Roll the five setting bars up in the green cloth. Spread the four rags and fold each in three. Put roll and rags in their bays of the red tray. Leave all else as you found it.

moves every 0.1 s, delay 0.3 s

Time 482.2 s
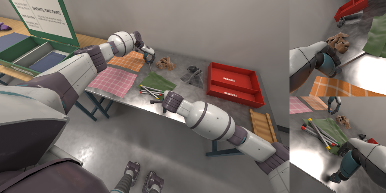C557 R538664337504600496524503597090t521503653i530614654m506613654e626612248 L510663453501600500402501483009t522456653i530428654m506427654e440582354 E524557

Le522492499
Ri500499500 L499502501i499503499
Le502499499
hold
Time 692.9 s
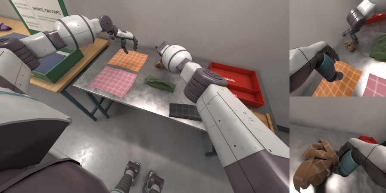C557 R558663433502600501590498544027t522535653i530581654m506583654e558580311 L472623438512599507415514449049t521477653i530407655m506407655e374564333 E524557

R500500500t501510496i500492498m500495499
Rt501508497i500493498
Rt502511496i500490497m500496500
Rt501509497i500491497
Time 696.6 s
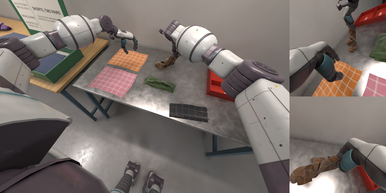C557 R563626430504600503578495562000t522553651i529571655m506568653e589567306 L472623437512599507415514449049t521477653i530407655m506407655e374564333 E524557

R510464491501494499500e525483491
R510463489500493500500e525484489
R512462487501492500500e527484487
R513460486501492499500e526483486
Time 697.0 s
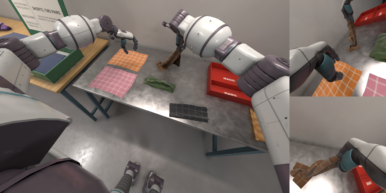C557 R565615428505600504572494569000t522553651i529571655m506568653e599561303 L472623437512599507415514449049t521477653i530407655m506407655e374564333 E524557

R513461485501493499500e525484486
R512462485501493499500e524484486
R512463486501493500500e523484485
R512465487501493500500e520485485
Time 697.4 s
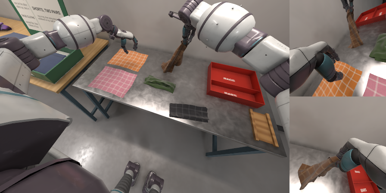C557 R570599423506600507565491576000t522553651i529571655m506567653e610554298 L472622438512599508415514449049t521477653i530407655m506407655e374564333 E524557

R512467487501494499500e518486486
R510471487500495499500e516487488
R509475489500495500500e514490489
R508479492501496500500e511491491
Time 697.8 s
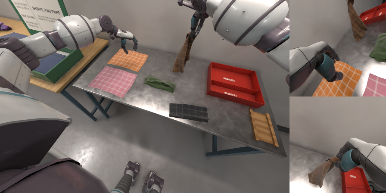C557 R576581417506599510555488582000t522553651i529571655m506567653e620548292 L472622438512599507415514449049t521477653i530407655m506407655e374564333 E524557

R506483494501497500500
R504491495500498500500
hold
hold
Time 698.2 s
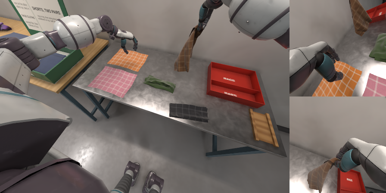C557 R580570412507599512549486586000t522553651i529571655m506567653e626543287 L472622437512599508415514449049t521477653i530407655m506407655e374564333 E524557

hold
hold
hold
hold
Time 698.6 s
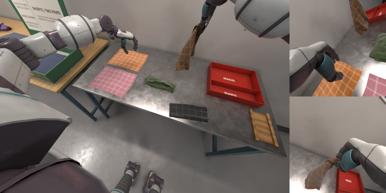C557 R581568411506599512548486587000t522553651i529571655m506567653e627542286 L472622437512599507415514449049t521477653i530407655m506407655e374564333 E524557

hold
hold
hold
hold
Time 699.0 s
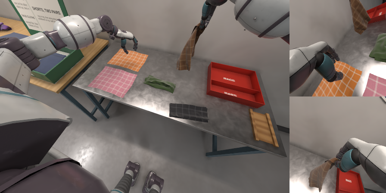C557 R581568411506599512548486587000t522553651i529571655m506567653e627542286 L472622437512599507415514449049t521477653i530407655m506407655e374564333 E524557

hold
hold
hold
hold
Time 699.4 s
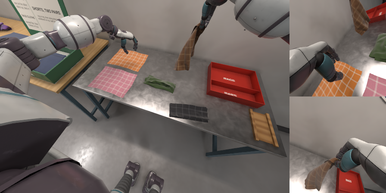C557 R581568411506599512548486587000t522553651i529571655m506567653e627542286 L472623437512599507415514449049t521477653i530407655m506407655e374564333 E524557

hold
hold
hold
hold
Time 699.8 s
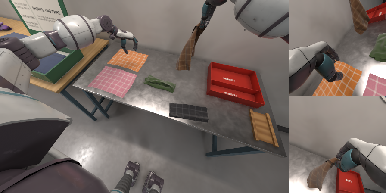C557 R581568411506599512548486587000t522553651i529571655m506567653e627542286 L472623437512599507415514449049t521477653i530407655m506407655e374564333 E524557

hold
hold
hold
hold
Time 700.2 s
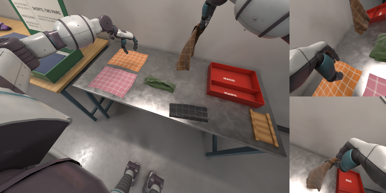C557 R581568411506599512548486587000t522553651i529571655m506567653e627542286 L472623437512599507415514449049t521477653i530407655m506407655e374564333 E524557

hold
hold
hold
hold
